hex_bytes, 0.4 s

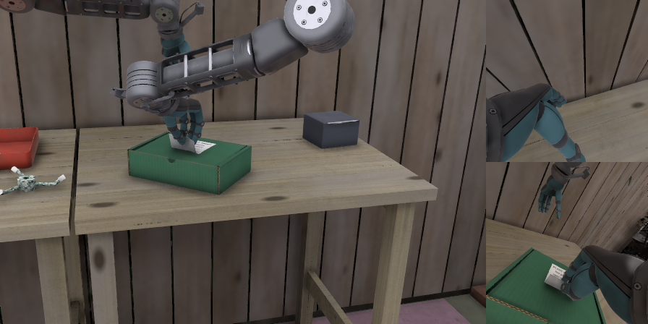R -126 361 1146, 8 95 31, 49 -31 82, 0, tips 15 42 123, 20 52 125, 4 53 124, -12 49 121. L -141 278 1459, 37 93 -2, 34 -16 -93, 96, tips 15 12 123, 21 -106 124, 4 -106 125, -12 -107 122. Base. Camera 458, 1 34 94, 100 -3 0

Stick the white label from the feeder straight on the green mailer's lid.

8118138329387AC779FFF7E972A84E8058CD8457F986F8258098277FF800800800800800800000800800800800800800800800800800800800800800800
